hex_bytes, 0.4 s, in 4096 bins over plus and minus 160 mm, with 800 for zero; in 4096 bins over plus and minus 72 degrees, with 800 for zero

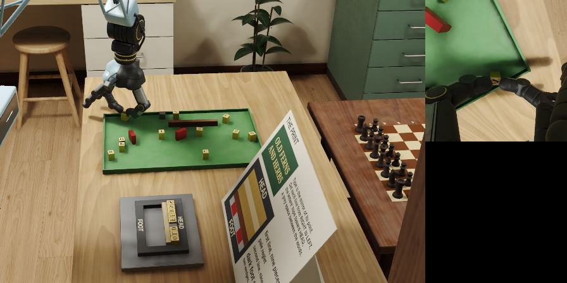R -228 998 1670, -6 100 3, -89 -7 46, 10, tips 0 -19 158, 30 113 166, 0 15 160, -30 113 166. Camera 1030, 2 55 84, 100 -3 0

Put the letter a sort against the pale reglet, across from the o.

81380667C80180081BFFF80080D8018007828498007F3800800787844
